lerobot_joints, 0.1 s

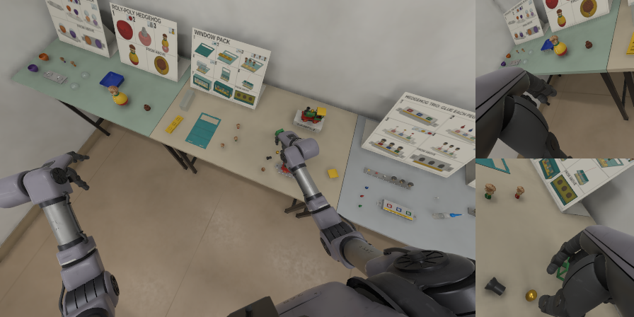R joints 0 12 90 10 -52 5, 490 -355 63, 2 1 -100, 100 -7 2, 17, tips 15 24 125, 22 69 125, 5 44 74, -11 40 66, -27 38 60. L joints 24 24 90 24 -77 0, 593 424 250, 0 0 -100, -100 0 0, 96, tips 15 12 123, 26 -105 124, 5 -106 125, -16 -106 122, -40 -102 103. Torso joints 595. Base. Camera 212 -20 882, 34 -13 -93, -36 -93 0
{"right_j1.pos": 0.1, "right_j2.pos": 12.1, "right_j3.pos": 90.1, "right_j4.pos": 9.5, "right_j5.pos": -52.2, "right_j6.pos": 4.9, "right_grip.pos": 18, "right_thumb_x.pos": 14.9, "right_thumb_y.pos": 24.0, "right_thumb_z.pos": 124.6, "right_index_x.pos": 22.4, "right_index_y.pos": 68.8, "right_index_z.pos": 125.5, "right_middle_x.pos": 5.0, "right_middle_y.pos": 43.6, "right_middle_z.pos": 74.4, "right_ring_x.pos": -11.3, "right_ring_y.pos": 39.7, "right_ring_z.pos": 65.9, "right_little_x.pos": -27.0, "right_little_y.pos": 37.6, "right_little_z.pos": 59.6, "left_j1.pos": 24.0, "left_j2.pos": 24.4, "left_j3.pos": 90.3, "left_j4.pos": 24.4, "left_j5.pos": -77.3, "left_j6.pos": 0.1, "left_grip.pos": 100, "left_thumb_x.pos": 15.0, "left_thumb_y.pos": 12.0, "left_thumb_z.pos": 123.1, "left_index_x.pos": 25.9, "left_index_y.pos": -105.4, "left_index_z.pos": 124.4, "left_middle_x.pos": 5.0, "left_middle_y.pos": -106.2, "left_middle_z.pos": 125.3, "left_ring_x.pos": -16.1, "left_ring_y.pos": -106.3, "left_ring_z.pos": 121.7, "left_little_x.pos": -39.7, "left_little_y.pos": -102.0, "left_little_z.pos": 103.2, "t1.pos": 594.6, "forward.pos": 0.0, "left.pos": 0.0, "turn_left.pos": 0.0}

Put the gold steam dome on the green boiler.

{"right_j1.pos": 0.2, "right_j2.pos": 8.3, "right_j3.pos": 90.0, "right_j4.pos": -4.1, "right_j5.pos": -53.8, "right_j6.pos": 20.3, "right_grip.pos": 18, "right_thumb_x.pos": 14.7, "right_thumb_y.pos": 23.8, "right_thumb_z.pos": 124.6, "right_index_x.pos": 22.5, "right_index_y.pos": 69.0, "right_index_z.pos": 125.5, "right_middle_x.pos": 5.0, "right_middle_y.pos": 43.7, "right_middle_z.pos": 74.5, "right_ring_x.pos": -11.4, "right_ring_y.pos": 39.6, "right_ring_z.pos": 65.9, "right_little_x.pos": -27.0, "right_little_y.pos": 37.6, "right_little_z.pos": 60.3, "left_j1.pos": 24.1, "left_j2.pos": 24.4, "left_j3.pos": 90.3, "left_j4.pos": 24.4, "left_j5.pos": -77.3, "left_j6.pos": 0.1, "left_grip.pos": 100, "left_thumb_x.pos": 15.0, "left_thumb_y.pos": 11.9, "left_thumb_z.pos": 123.1, "left_index_x.pos": 25.9, "left_index_y.pos": -105.4, "left_index_z.pos": 124.4, "left_middle_x.pos": 5.0, "left_middle_y.pos": -106.2, "left_middle_z.pos": 125.3, "left_ring_x.pos": -16.1, "left_ring_y.pos": -106.3, "left_ring_z.pos": 121.7, "left_little_x.pos": -39.7, "left_little_y.pos": -102.0, "left_little_z.pos": 103.2, "t1.pos": 594.6, "forward.pos": 0.1, "left.pos": 0.0, "turn_left.pos": 0.0}
